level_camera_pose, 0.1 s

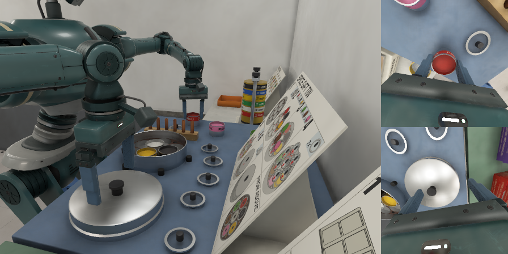R -141 254 397, -1 100 0, -26 0 -97, 110. L 12 326 972, 1 100 -1, -100 1 -8, 56. Base. Camera 365, 0 36 93, 100 0 0
R465564349499600500474500403110 L503581493501600499400501492056 B500500500

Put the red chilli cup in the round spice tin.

R465563349 L503576492501600499400501499046
